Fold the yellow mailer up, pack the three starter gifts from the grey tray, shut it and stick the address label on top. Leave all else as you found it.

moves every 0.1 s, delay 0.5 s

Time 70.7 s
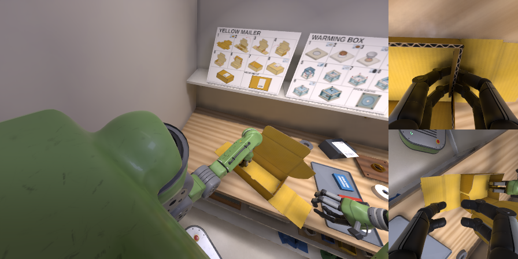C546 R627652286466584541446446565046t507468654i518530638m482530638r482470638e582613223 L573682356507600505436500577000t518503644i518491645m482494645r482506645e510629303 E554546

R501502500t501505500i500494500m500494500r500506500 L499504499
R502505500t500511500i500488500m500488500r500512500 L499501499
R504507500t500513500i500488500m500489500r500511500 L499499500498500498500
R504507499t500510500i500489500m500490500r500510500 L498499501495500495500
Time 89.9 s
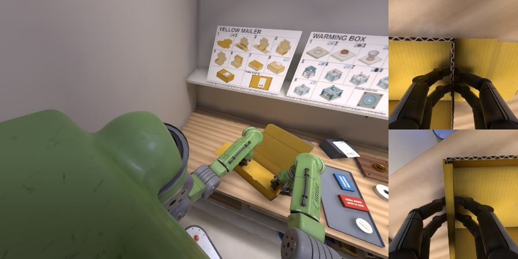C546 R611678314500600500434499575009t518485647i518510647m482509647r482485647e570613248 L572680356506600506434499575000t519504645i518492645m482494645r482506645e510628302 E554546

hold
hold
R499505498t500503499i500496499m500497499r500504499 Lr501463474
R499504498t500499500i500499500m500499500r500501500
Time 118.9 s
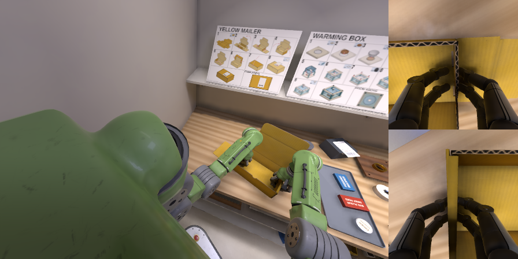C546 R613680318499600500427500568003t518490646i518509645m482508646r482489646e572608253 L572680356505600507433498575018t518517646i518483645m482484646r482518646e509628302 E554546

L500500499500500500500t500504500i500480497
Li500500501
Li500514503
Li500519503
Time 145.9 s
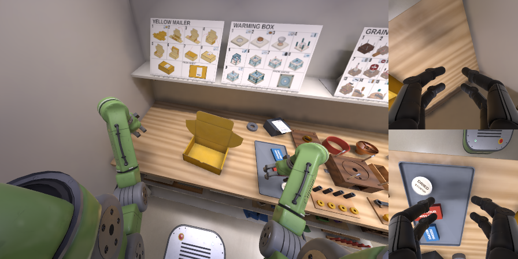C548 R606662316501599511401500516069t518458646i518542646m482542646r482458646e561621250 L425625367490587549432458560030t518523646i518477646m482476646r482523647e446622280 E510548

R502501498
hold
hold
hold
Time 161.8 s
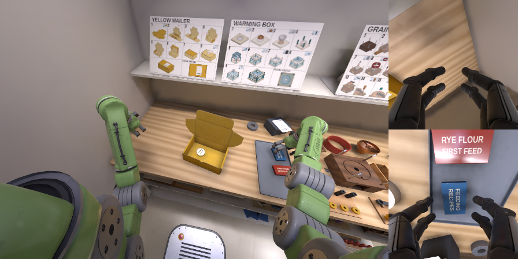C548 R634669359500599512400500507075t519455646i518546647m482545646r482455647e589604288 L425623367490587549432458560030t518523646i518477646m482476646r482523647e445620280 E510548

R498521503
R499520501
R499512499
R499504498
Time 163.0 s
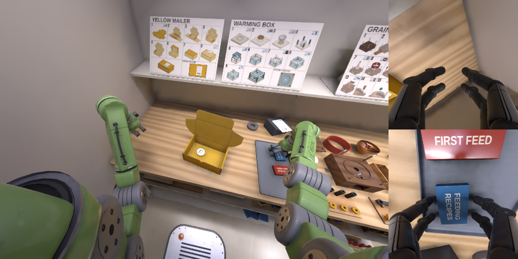C548 R634678360500599512400499507075t519455646i518546647m482545646r482455647e589606290 L425623367490586549432458560030t518523646i518477646m482476646r482523647e446620280 E510548

Rt500505500i500495500m500495500r500505500
Rt500505500i500495500m500495500r500505500
Rt499500500i500495500m500500501r500505500
Ri500495500r500499500
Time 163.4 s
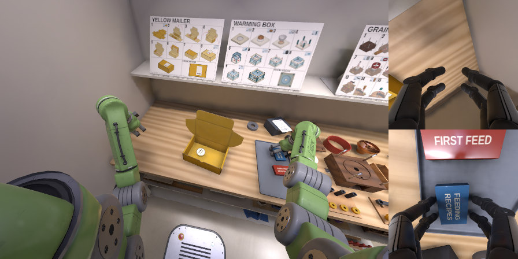C548 R634678360500599512400499507068t519460646i518543646m482541646r482460647e589606290 L425623367490587549432458560030t518523646i518477646m482476646r482523647e446620280 E510548

Rt500499500i500495500r500499500
Rt500504500i500496500m500495499r500505499
Rt500510498i500488498m500487497r500514497
Rt500515497i500481496m500480495r500521495
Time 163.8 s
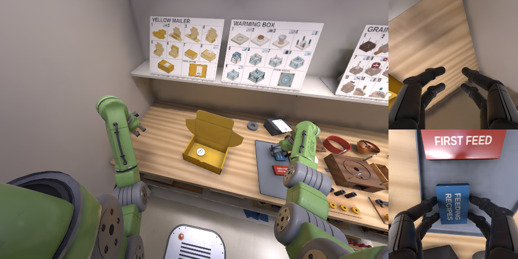C548 R634678360500599512400499507058t519465647i518539646m482536647r482465647e589606290 L425623367490587549432458560030t518523646i518477646m482476646r482523647e445620280 E510548

Rt500515497i500478495m500478495r500522495
Rt500514497r500521495
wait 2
R496484498e497501499
R491468496e493501495
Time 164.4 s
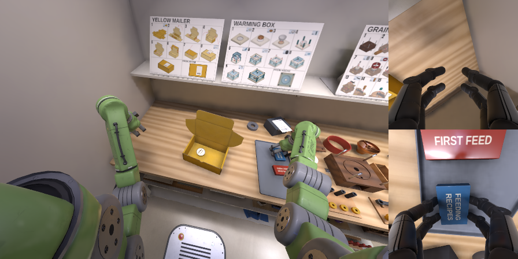C548 R634678360500599512400500507053t518467646i518535646m482535646r482467646e589606290 L425623367490587549432458560030t518523646i518477646m482476646r482523647e445620280 E510548

R480463493500501500500
R469468489500503500500
R459478485499505500500
R452486484499507501500
R448492483499508501500
R448494482499508501500
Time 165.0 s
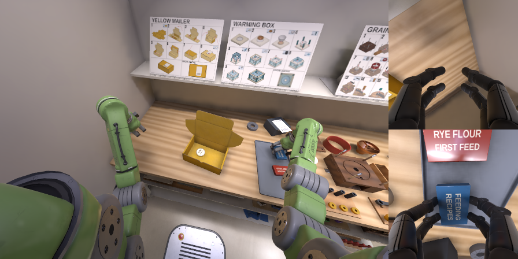C548 R631671359501599513400500507053t518467646i518535646m482535646r482467646e587608288 L425624367490587549432458560030t518523646i518477646m482476646r482523647e445621279 E510548

R448494482499507501500
R448494482499507501500
R448494483500508501500
R448494483500508501500
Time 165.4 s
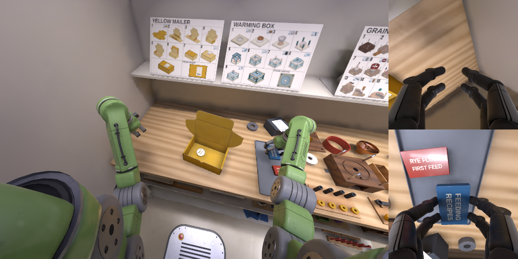C548 R614663354502599513401500516053t518467646i518535646m482535646r482467646e577612280 L425624367490587549432458560030t518523646i518477646m482476646r482523647e446621280 E510548

R447494482499508501500
R447494483499508501500
R448494487499507501500
R449495493500506501500e487497492
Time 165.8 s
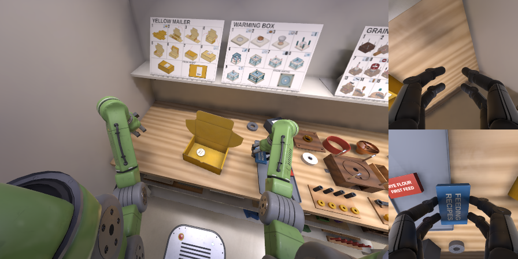C548 R592661346504599512404500526053t518467646i518535646m482535646r482467646e564616270 L425624367490587549432458560030t518523646i518477646m482476646r482523647e446621280 E510548

R450497503500504501500e488498504
R450498513
R450499519
R450499521
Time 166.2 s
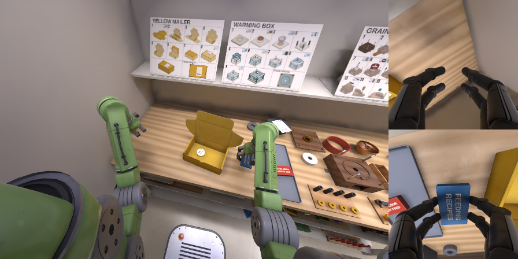C548 R570658340505599512407501538053t518467646i518535646m482535646r482467646e555616260 L425624367490587549432458560030t518523646i518477646m482476646r482523647e446621280 E510548

R452499520
R457498517
R471499511
R487499504
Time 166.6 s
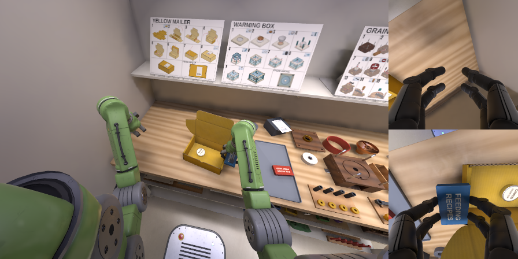C548 R549657343506599511409501542053t518467646i518535646m482535646r482467646e550615260 L425624367490587549432458560030t518523646i518477646m482476646r482523647e446621280 E510548

hold
hold
R501499499
hold
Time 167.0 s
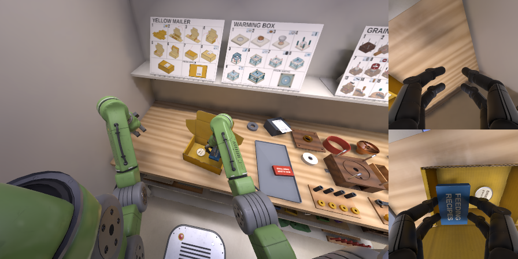C548 R529657351506599511409501542053t518467646i518535646m482535646r482467646e542611270 L425624367490587549432458560030t518523646i518477646m482476646r482523647e446621280 E510548

R501502500
R502518502
R503534504
R504541505
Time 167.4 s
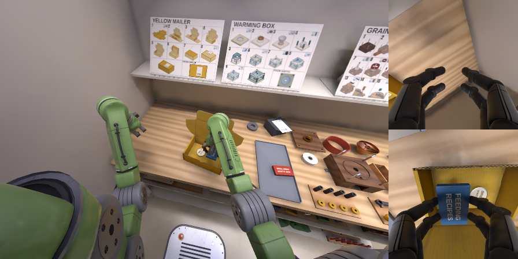C548 R528657352505599511409500542053t518467646i518535646m482535646r482467646e542611271 L425624367490587549432458560030t518523646i518477646m482476646r482523647e446621280 E510548

R504539504
R503531502
R501519500
R500509499
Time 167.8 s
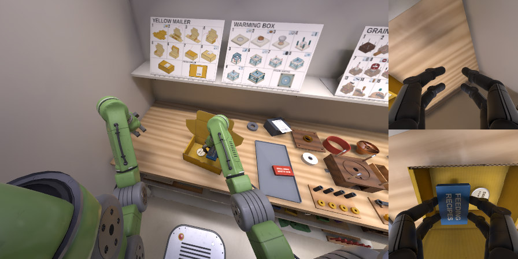C548 R528662353505599511409500542053t518467646i518535646m482535646r482467646e542612271 L425624367490587549432458560030t518523646i518477646m482476646r482523647e446621280 E510548

R500502498
hold
hold
hold
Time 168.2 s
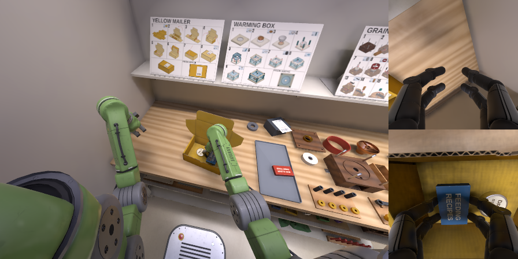C548 R529677354505599511409500542053t518467646i518535646m482535646r482467646e542618272 L425624367490587549432458560030t518523646i518477646m482476646r482523647e446621280 E510548

hold
R502499499
hold
hold
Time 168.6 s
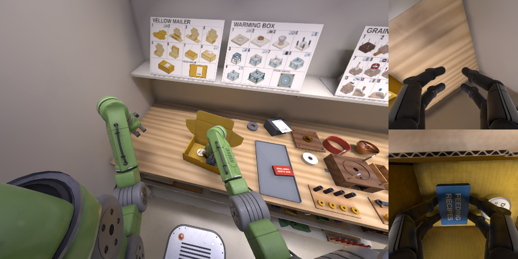C548 R529679354505599511409500542053t518467646i518535646m482535646r482467646e542619272 L425624367490587549432458560030t518523646i518477646m482476646r482523647e446621280 E510548

hold
Rt500507498i500489498m500489498r500510498
Rt500501500i500499500m500499500r500501500
Rt500499500i500501500m500501500r500499500
Rt500499500i500502500m500502500r500499500
Rt500498500i500502500m500502500r500498500
Rt500497500i500502500m500502500r500498500
Rt500490500i500508500m500508500r500491500
Rt500485500i500511500m500510500r500488500
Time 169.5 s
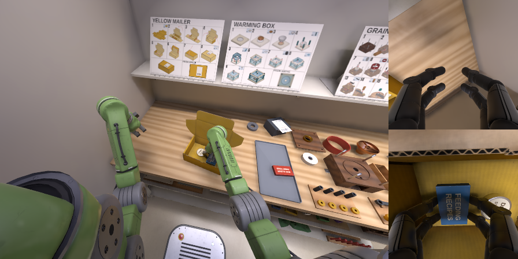C548 R529679354505599511409500542055t518466646i518536646m482536647r482466646e542619271 L425624367490587549432458560030t518523646i518477646m482476646r482523647e446621280 E510548

Rt500485499i500508500m500508500
Rt500489499r500494500
hold
hold
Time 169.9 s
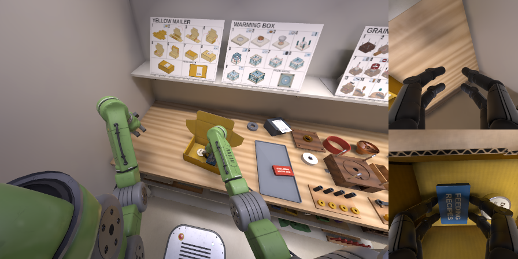C548 R529679354505599511409500542060t518463646i518539646m482539647r482464646e542619271 L425624367490587549432458560030t518523646i518477646m482476646r482523647e446621280 E510548

Rt501500500
Rt500502500
R500488497t500503501
R499466495t500503501
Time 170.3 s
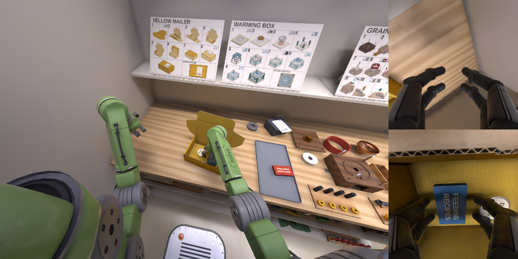C548 R529679354505599511409500542085t518447646i518547646m482547647r482453646e542619272 L425624367490587549432458560030t518523646i518477646m482476646r482523647e446621280 E510548

R501452492t500504501
R505453490t500503500
R516465487
R531480483t500501500e511498487
R543492479e515504482
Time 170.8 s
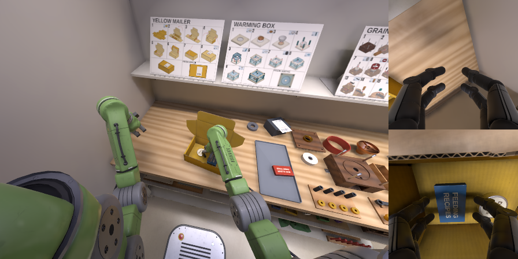C548 R529675354505599511409500542084t518448646i518548646m482548647r482452646e542619271 L425624367490587549432458560030t518523646i518477646m482476646r482523647e446621280 E510548

R550497477e515505480
R552499477e514505480
R551501478e513505483
R552502482499506500500e512503489
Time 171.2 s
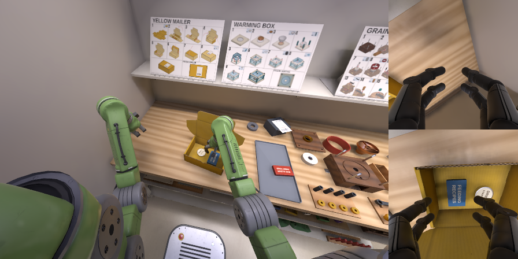C548 R534658350505599512409499542080t519451647i518548646m482548647r482452646e544612268 L425624367490587549432458560030t518523646i518477646m482476646r482523647e446621280 E510548

R552503487498517500500e511500497
R553505492498525500500e512498504
R554506495499529500500e513498508
R554506495499530500500e514498510
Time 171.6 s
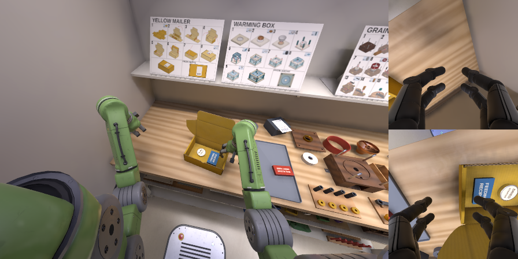C548 R554656341504599512409499542080t519452647i518548646m482548647r482452646e550614259 L425624367490587549432458560030t518523646i518477646m482476646r482523647e446620280 E510548

R554506495499530499500e516498511
R554505495500530499500e517497512
R554505496500530498500e519497513
R554506496500529498500e521496514
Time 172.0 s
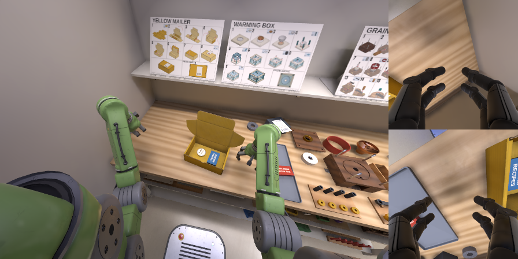C548 R576659336506599509423499564080t519452647i518548646m482548647r482452646e555615257 L425624367490587549432458560030t518523646i518477646m482476646r482523647e446621280 E510548

R553507496501529498500e522496514
R550510496501526498500e522499513 Le500499501
R545516496501518498500
R533515496501510498500
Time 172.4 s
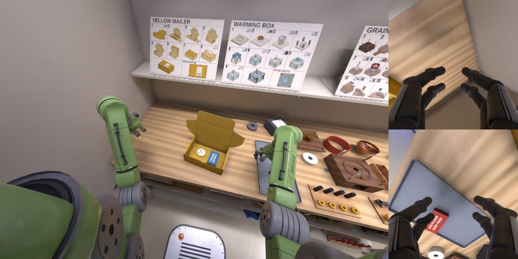C548 R599661334508600504458500591080t519452647i518548646m482548647r482452646e562614262 L425624367490586549432458560030t518523646i518477646m482476646r482523647e446621280 E510548

R518509498500505498500
R506503499
hold
R499499499
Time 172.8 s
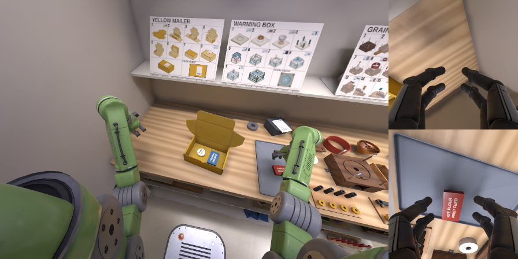C548 R621665333511599500496500600080t519452647i518548646m482548647r482452646e571611268 L425623367490587549432458560030t518523646i518477646m482476646r482523647e446620280 E510548

hold
hold
hold
hold
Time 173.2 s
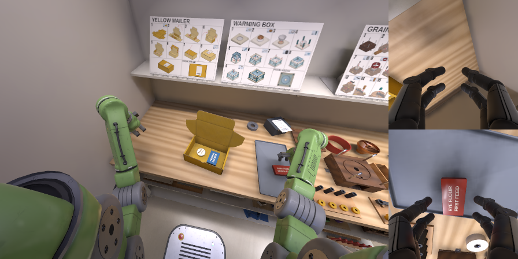C548 R629669332512599499503500600080t519452647i518548646m482548647r482452646e576612270 L425623367490586549432458560030t518523646i518477646m482476646r482523647e445620280 E510548

R499499499
hold
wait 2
R501508501501502500500
R503516502501504500500
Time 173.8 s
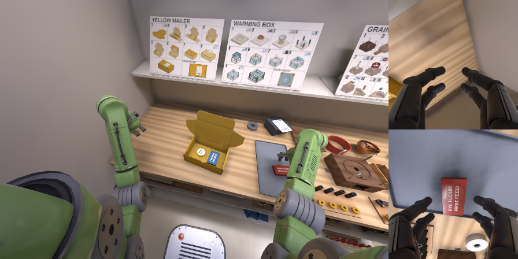C548 R628668332512599499503500600080t519452647i518548646m482548647r482452646e576612270 L425623367490587549432458560030t518523646i518477646m482476646r482523647e446620280 E510548

R503522501500503500500
R501521500
R500514498
hold
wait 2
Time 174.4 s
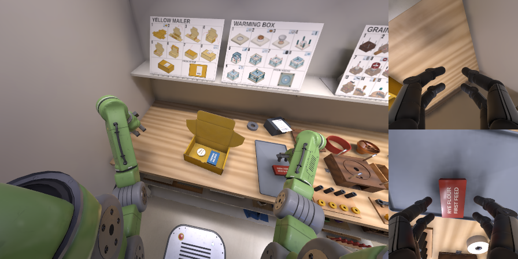C548 R629672333512599500506500600080t519452647i518548646m482548647r482452646e576613270 L425623367490587549432458560030t518523646i518477646m482476646r482523647e446620280 E510548

Rt500502500i500496501m500497500r500503500
Rt500505500i500494500m500495500r500505500
Rr500505500
R499500499i500495500m500495500r500505500
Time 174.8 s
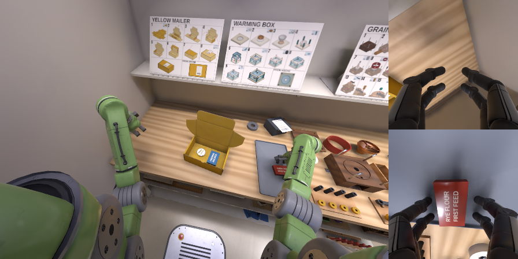C548 R630678333512599499507500600081t519452647i518548646m482548647r482452646e576615270 L425623367490587549432458560030t518523646i518477646m482476646r482523647e446620280 E510548

Rt500503500i500495500m500495500r500505500
Rt500504500i500495500m500495500r500505500
Rt500505500i500495500m500495500r500505500
Rt500505500i500495500m500495500r500505500
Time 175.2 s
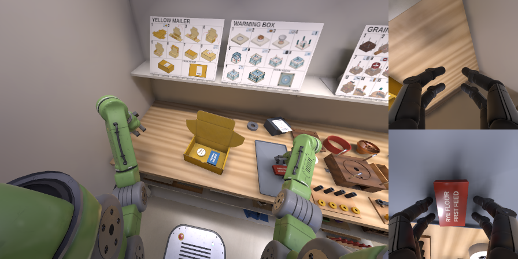C548 R630678333512599500507500600075t519455647i518545646m482545647r482455646e576615270 L425623367490587549432458560030t518523646i518477646m482476646r482523647e446620280 E510548

Rt500505500i500495500m500495500r500505500
Rt500505500i500495500m500495500r500505500
Rt500505500i500495500m500495500r500505500
Rt500505500i500495501m500499500r500499500
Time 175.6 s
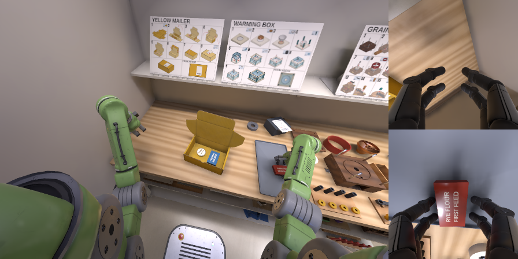C548 R629678333512599500507500600066t519459647i518541646m482539647r482461646e576615270 L425623367490587549432458560030t518523646i518477646m482476646r482523647e446620280 E510548

Rt500501500i500495501r500499500
Rt500503499i500497500m500495499r500504499
Rt500508498i500489498m500487497r500513498
Rt500515497i500482496m500480496r500521496
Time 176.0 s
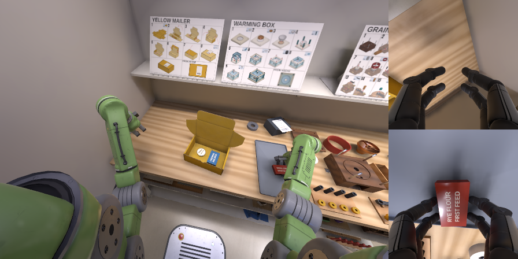C548 R629678333512599499507500600056t519465647i518537646m482535647r482465647e576615270 L425623367490587549432458560030t518523646i518477646m482476646r482523647e446620280 E510548

Rt500515496i500479495m500478495r500521495
hold
Ri500479495
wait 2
R497485499
R492470499
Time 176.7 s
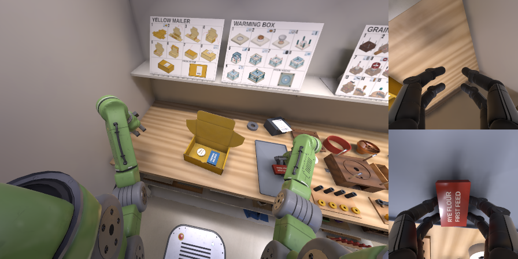C548 R629678333512599500507500600051t519468646i518534646m482534646r482467646e576615270 L425623367490587549432458560030t518523646i518477646m482476646r482523647e446620280 E510548

R482463501500497500500
R472467501500493501500
R464476502500485501500
R458486502499478501500
R454491502499475502500
R453493503500474502500
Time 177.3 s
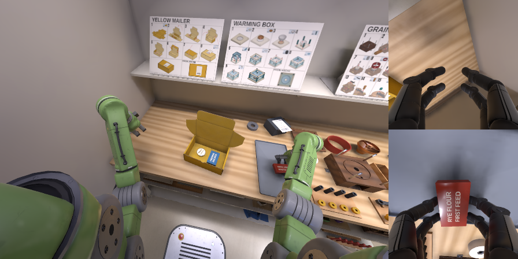C548 R627670332513599500506500600051t519467646i518534646m482534646r482467646e574612269 L425623367490587549432458560030t518523646i518477646m482476646r482523647e445620280 E510548

R453494503500474501500
R454494502500474501500
R454493502500474501500
R453493502500474501500
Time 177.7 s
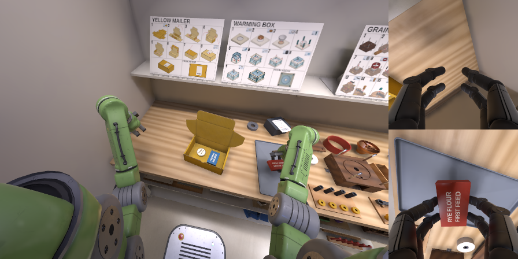C548 R611662334512599502482500598051t519468646i518534646m482534646r482467646e566612265 L425623367490587549432458560030t518523646i518477646m482476646r482523647e446620280 E510548

R453493502500474501500
R456494502500476500500
R472496501501485500500
R490498500501494501500
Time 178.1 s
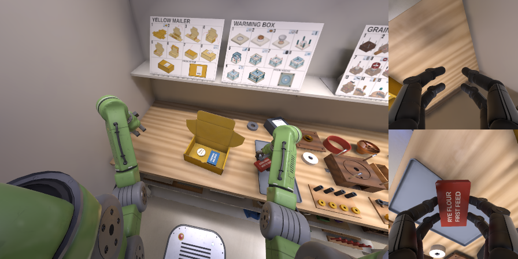C548 R594660335510599505451500587051t519468646i518534646m482534646r482467646e561613261 L425623367490587549432458560030t518523646i518477646m482476646r482523647e446620280 E510548

hold
hold
R500499499
hold
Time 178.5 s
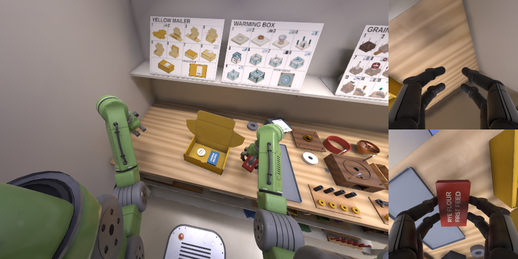C548 R575658336508599508423501563051t519468646i518534646m482534646r482467646e555613257 L425623367490587549432458560030t518523646i518477646m482476646r482523647e446620280 E510548

B499503498
B497511492
B493523482
B490534473
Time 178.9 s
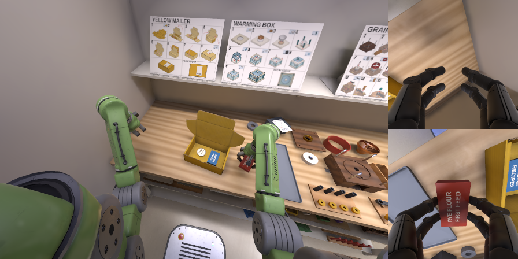C548 R572658336506599510419499559051t519468646i518534646m482534646r482467646e554613256 L425623367490587549432458560030t518523646i518477646m482476646r482523647e446620280 E510548

B487544465
B485552459
B484558456
B484560454
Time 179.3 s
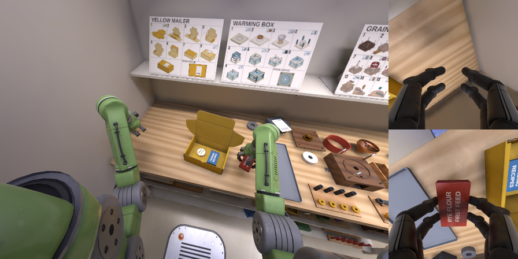C548 R571658336506599510419499559051t519468646i518534646m482534646r482467646e551613255 L424623367489586549432458560030t518523646i518477646m482476646r482523647e443620280 E510548

B485559454
B486555456
B486550460
B488542467
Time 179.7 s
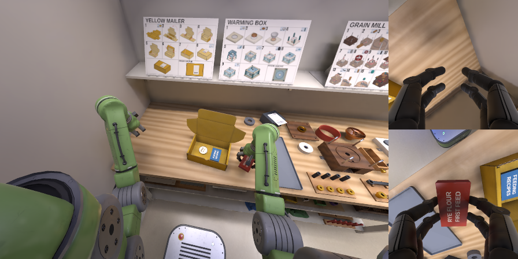C548 R572657336506599510419499559051t519468646i518534646m482534646r482467646e551613255 L425623367490586549432458560030t518523646i518477646m482476646r482523647e443620281 E510548

B491532475
B494520484
B497509493
hold
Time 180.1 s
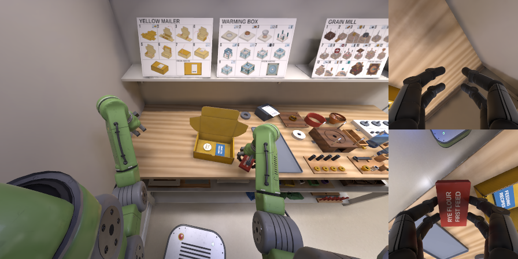C548 R573657336506599510419500559051t519468646i518534646m482534646r482467646e553613256 L425623367490587549432458560030t518523646i518477646m482476646r482523647e445620281 E510548

hold
hold
hold
hold
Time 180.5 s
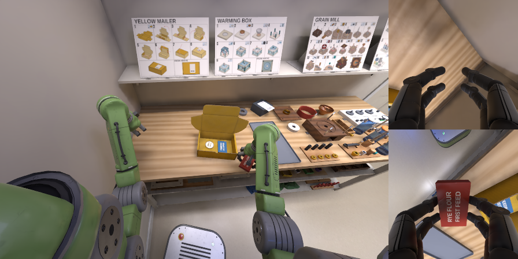C548 R573657336507599510419500559051t519468646i518534646m482534646r482467646e557614257 L426623367490587549432458560030t518523646i518477646m482476646r482523647e448620281 E510548

hold
hold
hold
hold
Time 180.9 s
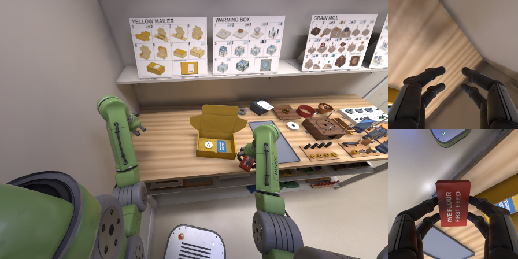C548 R572658336506599510419499559051t519468646i518534646m482534646r482467646e553613256 L425623367490587549432458560030t518523646i518477646m482476646r482523647e445620280 E510548

R488499516500493500500
R475498533500485500500
R469497541500482500500e496498538 Le500499501
R468497542501481500500
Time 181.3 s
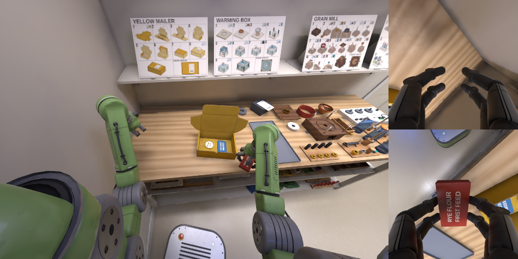C548 R572657336506599510419499559051t519468646i518534646m482534646r482467646e555613256 L425623367490587549432458560030t518523646i518477646m482476646r482523647e446620280 E510548

R469497541501481500500
R470496540501482500500
R471497538502483500500
R473497534502484500500
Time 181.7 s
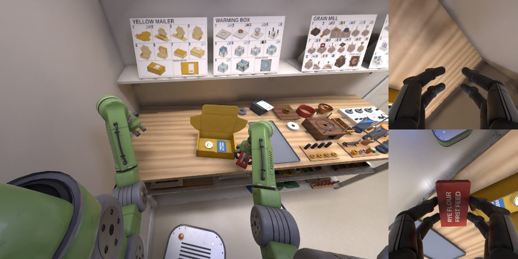C548 R567657343505599510414500550051t519467646i518534646m482534646r482467646e554613263 L425623367490586549432458560030t518523646i518477646m482476646r482523647e445620281 E510548

R482497522502489500500
R492497510
R498499502
R500499499501499500500
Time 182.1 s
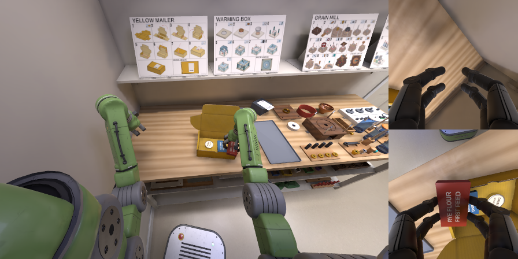C548 R554656361503599510403500526051t519468646i518534646m482534646r482467646e551609278 L425622367490587549432458560030t518523646i518477646m482476646r482523647e446619280 E510548

hold
hold
hold
hold
